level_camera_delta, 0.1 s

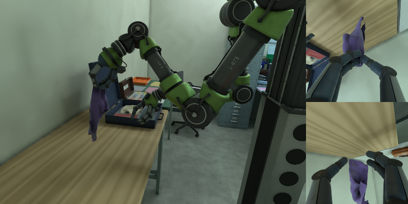R -63 376 873, -55 66 -52, 69 0 -73, 44, tips 0 -31 146, 12 30 147, -12 30 147. L -194 176 720, -40 90 16, -72 -20 -67, 0, tips 0 17 143, 12 1 144, -12 2 144. Base. Camera 1356, 1 31 95, 100 -5 0

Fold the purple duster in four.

R497498494496501504501t500500500i500501500m500500500 L501484500502493503500t500475486i500519489m500517490 B500500500
